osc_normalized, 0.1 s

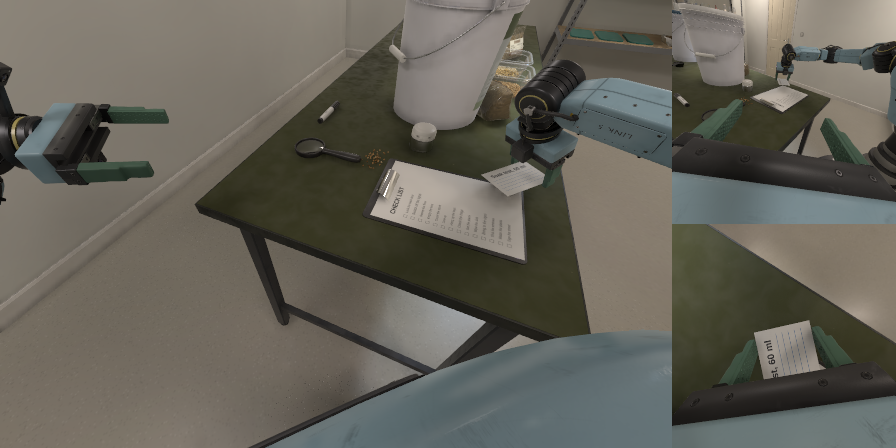R 391 -607 52, 2 -48 -88, -100 -3 0, 76. L 506 95 212, -16 -98 -10, -98 17 -10, 110. Camera 94 -28 418, 62 -24 -75, -36 -93 0

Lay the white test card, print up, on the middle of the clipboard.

[0.027, 0.093, 0.001, -0.002, 0.002, 0.103, -0.34, 0.000, 0.000, 0.000, 0.000, 0.000, 0.000, -1.00]
